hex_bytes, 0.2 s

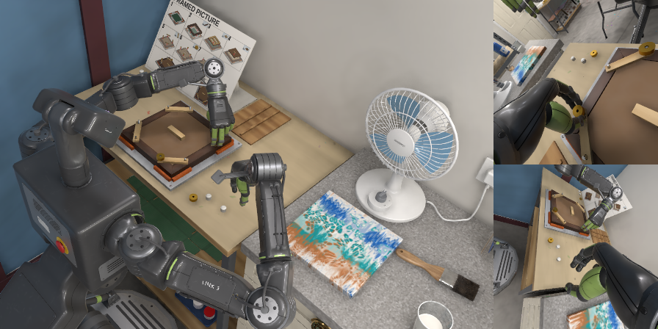R 65 995 903, 0 100 0, -27 0 96, 31, tips 15 24 124, 23 70 125, 6 70 125, -10 41 66, -21 39 59. L -10 1127 1258, -1 100 -1, -29 1 96, 18, tips 16 -30 124, 24 -62 125, 6 -63 125, -10 -41 57, -21 -41 52. Base. Camera 1191, 6 70 71, 100 -8 0

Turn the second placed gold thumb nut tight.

800800800800800800ADF8008008008008008008008008008008008008008008008087F77FA7FF7F194AC2780384780D8057C58098007C08078008008007FC80180D800800800
